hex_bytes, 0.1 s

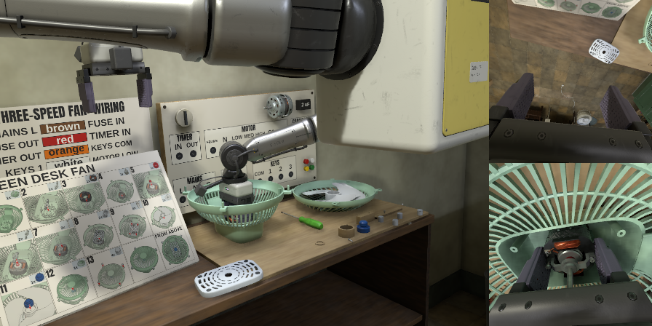R -42 371 1074, 0 100 0, -56 0 83, 62. L -231 29 748, 0 100 0, 78 0 62, 94. Base. Camera 431, -1 20 98, 100 6 0

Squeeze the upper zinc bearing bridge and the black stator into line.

80B7F5800800800800650800800800800800800000800800800
